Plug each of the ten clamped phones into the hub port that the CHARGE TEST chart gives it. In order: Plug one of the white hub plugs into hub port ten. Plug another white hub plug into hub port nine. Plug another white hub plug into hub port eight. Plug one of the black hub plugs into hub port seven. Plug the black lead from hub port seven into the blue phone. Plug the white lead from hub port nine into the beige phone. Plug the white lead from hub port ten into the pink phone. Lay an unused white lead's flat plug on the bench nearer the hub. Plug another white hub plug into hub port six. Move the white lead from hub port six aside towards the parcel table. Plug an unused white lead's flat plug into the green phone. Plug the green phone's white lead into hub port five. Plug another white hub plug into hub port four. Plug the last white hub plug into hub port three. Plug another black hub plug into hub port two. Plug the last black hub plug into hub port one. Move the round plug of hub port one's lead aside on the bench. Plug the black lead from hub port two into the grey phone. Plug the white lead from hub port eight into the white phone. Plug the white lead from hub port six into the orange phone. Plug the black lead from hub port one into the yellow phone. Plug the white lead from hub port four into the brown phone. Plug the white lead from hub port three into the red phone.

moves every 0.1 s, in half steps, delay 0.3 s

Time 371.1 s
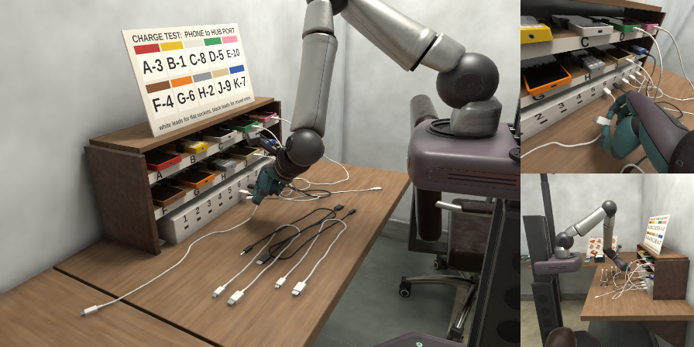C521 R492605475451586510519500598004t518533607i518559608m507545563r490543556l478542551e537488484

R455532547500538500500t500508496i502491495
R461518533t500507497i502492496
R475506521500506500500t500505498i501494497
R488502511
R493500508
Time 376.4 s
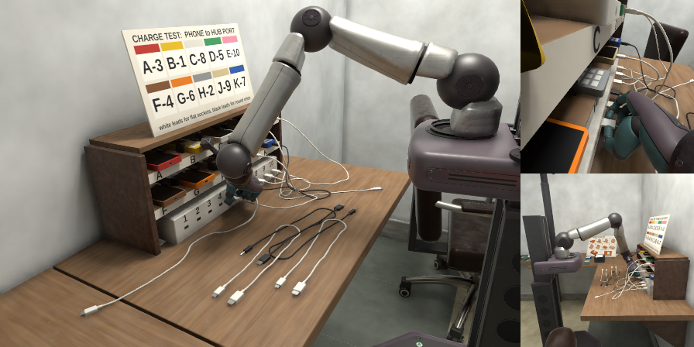C521 R476612490461587530560499580003t514534606i518560610m507545563r490543556l478542551e530505486

Rt509521488
hold
hold
hold
hold
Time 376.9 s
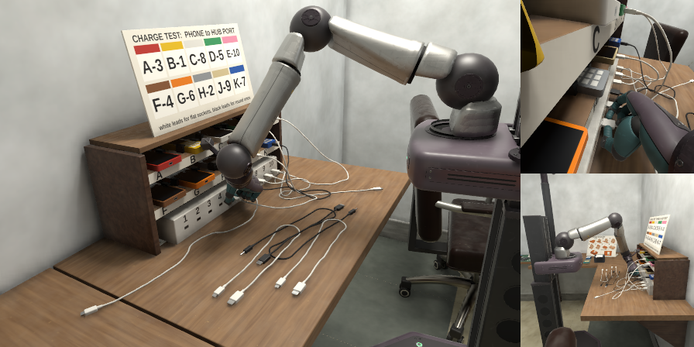C521 R477612490461587530560499580003t515534606i519559610m507545563r490543556l478542551e530504486

Rt504519490i503482487
Rt502507497i501492496
Rt500499500i500501500
Rt500497500i499503500
Rt500495500i499505500
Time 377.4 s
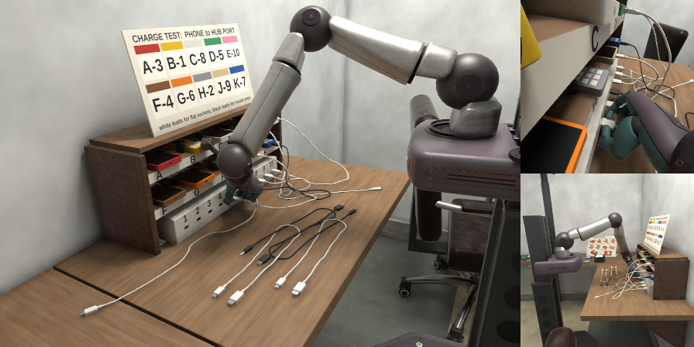C521 R477612490461587530559499580004t517533607i519559609m507545563r490543556l478542551e530504486

Rt500493501i499508499m500499505r500499502l500500502
Rt500496500i499507499m500498507r500498506l500499503
Rt500501500i499507499m500498508r500498504l501497504
Rm500500506r500498506l501498505
R507494501m500501504r500499505l500500503
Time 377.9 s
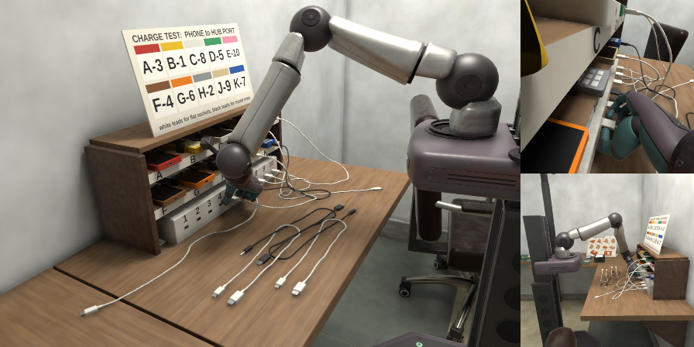C521 R476612490460587530560499580013t517526607i518564608m507544567r490542558l478541553e530504486

R512484498m499501503l500500503
R527468478499494503500
R540450456499486503500i500498500m500500501r500500501
R547442420498472501500i500497500r500500501l500500501
R544440394500458500500l500500501
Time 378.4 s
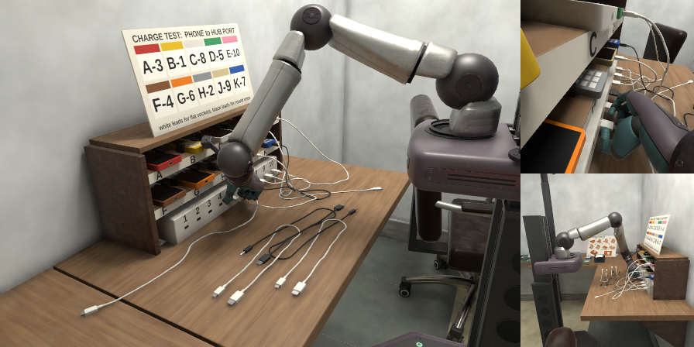C521 R478610489460587530559499581012t517529607i517569607m506544574r490540565l479539558e531502486

R535448376500446500500i500498500
R524456368500438500500
R517464368500434500500
R513468370500432500500
R513472370500430500500e508476464
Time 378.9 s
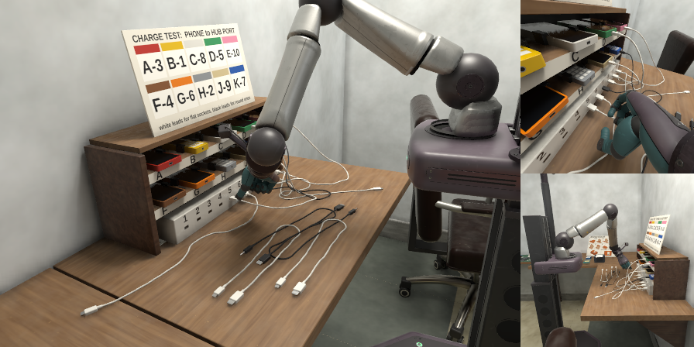C521 R486598466452587515530500595011t517529607i517566607m507544574r490540566l478539559e535488479

R512474368500430500500
R512476368500430500500
R510482367500432500500
R510498367500432500500
R506518369498434501500
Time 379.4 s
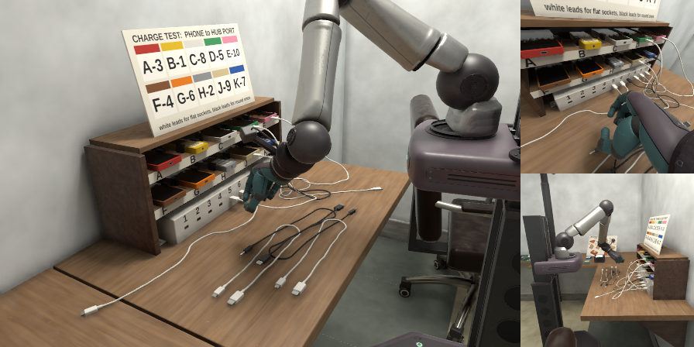C521 R488592436451587489478500598011t517529607i517566607m507544574r490540566l478539559e537483470

R504554386498440501500
R499584407498448501500e451574465
R496596438500464500500e451584472
R494590464500478500500
R498560483
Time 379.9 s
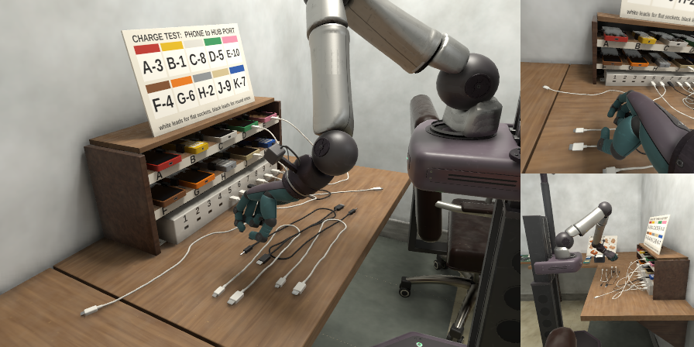C521 R489599408462587468436500576011t517529607i517566607m507544574r490540566l478539559e532488461

R500530496498496501500
hold
hold
hold
R492514486500488500500
